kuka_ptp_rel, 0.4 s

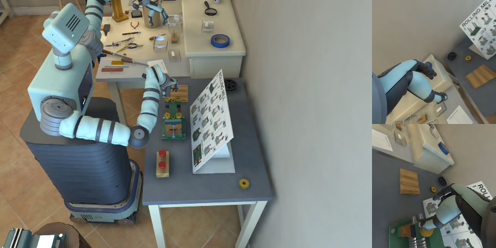R joints 79 19 -52 99 79 -98 68, 472 114 169, 0 0 -100, 69 72 0, 40, tips 16 2 104, 13 72 105, 5 36 62. L joints 114 118 -70 123 128 -100 74, 395 393 383, 0 0 -100, -98 -18 0, 48, tips 13 -9 104, 17 -69 106, 4 -70 105. Torso joints 204. Base. Camera 585 -910 1113, -3 66 -75, 100 4 0

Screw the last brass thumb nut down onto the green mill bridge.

R: PTP_REL {A1 0.04, A2 -0.05, A3 -0.22, A4 0.29, A5 0.03, A6 -0.27, A7 1.14}
R: GRIP(21.1)
R: SET_thumb({thumb_x -2.2, thumb_y 3.8, thumb_z 0.0})
L: PTP_REL {A1 0.02, A2 -0.16, A3 0.09, A4 0.03, A5 0.03, A6 -0.16, A7 0.24}
L: GRIP(48.5)
